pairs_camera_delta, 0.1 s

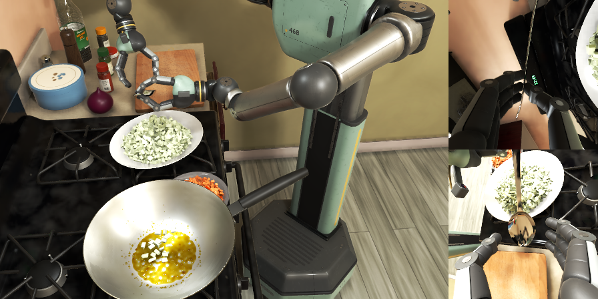R -262 -226 1282, 27 95 13, -96 28 -5, 78, tips 0 -48 145, 23 46 147, 0 47 146, -23 47 147. L -228 -157 1127, -100 5 -8, 2 96 28, 0, tips 0 8 144, 23 -5 146, 0 -6 146, -23 -7 146. Camera 840, -1 -75 -66

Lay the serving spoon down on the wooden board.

R: position x=+1 y=+3 z=+1 grip=+1 thumb thumb_x=+0 thumb_y=+0 thumb_z=+0 index index_x=+0 index_y=+0 index_z=+0 middle middle_x=+0 middle_y=+0 middle_z=+0 ring ring_x=+0 ring_y=+0 ring_z=+0 | L: position x=+0 y=+0 z=+0 rotation rx=+0.2 ry=+0.0 rz=+0.0 thumb thumb_x=+0 thumb_y=-23 thumb_z=-13 index index_x=+0 index_y=+15 index_z=-8 middle middle_x=+0 middle_y=+16 middle_z=-8 ring ring_x=+0 ring_y=+17 ring_z=-9
